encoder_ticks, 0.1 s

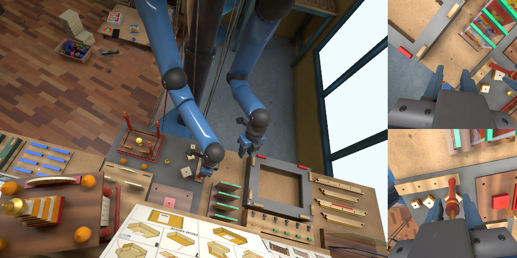R joints -42 37 50 0 -88 -48, 500 165 955, 0 0 -100, 100 0 0, 39. L joints 16 -8 127 -4 -105 13, 403 323 1034, 22 13 -97, 50 -86 0, 35. Torso joints 829. Base. Camera 764 65 1822, -47 1 -89, -22 97 13
1568,2474,2622,2049,1050,1506,39,2230,1962,3488,2006,857,2193,35,829,0,0,2048

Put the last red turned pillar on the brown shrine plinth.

1569,2476,2620,2049,1051,1506,0,2230,1963,3488,2006,857,2193,35,829,0,0,2048
